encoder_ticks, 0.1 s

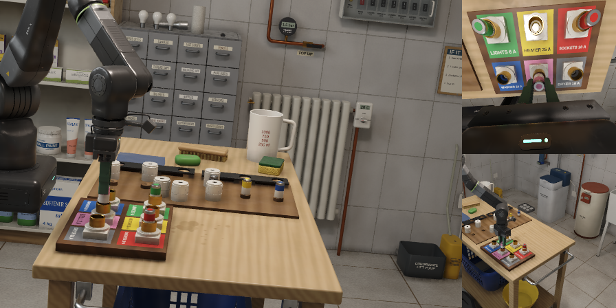R joints 43 35 94 0 51 -43, 349 -360 948, 0 0 -100, 1 -100 0, 22. Torso joints 476. Base. Camera 502 -1957 1447, 7 97 -24, 99 -4 10
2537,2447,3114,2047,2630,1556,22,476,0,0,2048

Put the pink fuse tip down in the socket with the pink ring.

2538,2452,3117,2047,2622,1555,0,476,0,0,2048
